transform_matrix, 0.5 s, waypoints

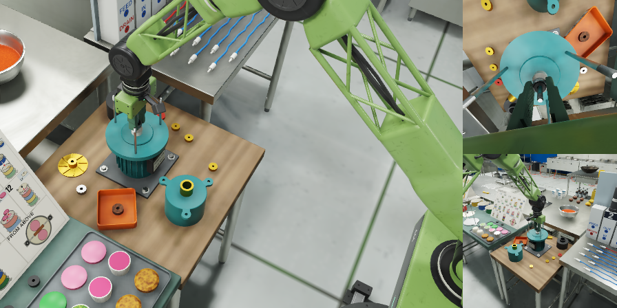R 920 2 171, 0 1 -100, -1 100 1, 23. Base. Camera 417 723 1190, 19 -59 -78, -88 -45 12
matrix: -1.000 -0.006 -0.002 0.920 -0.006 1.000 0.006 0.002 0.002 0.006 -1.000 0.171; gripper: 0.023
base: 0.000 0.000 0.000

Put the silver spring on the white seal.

matrix: -1.000 -0.006 -0.002 0.920 -0.006 1.000 0.006 0.002 0.002 0.006 -1.000 0.159; gripper: 0.000
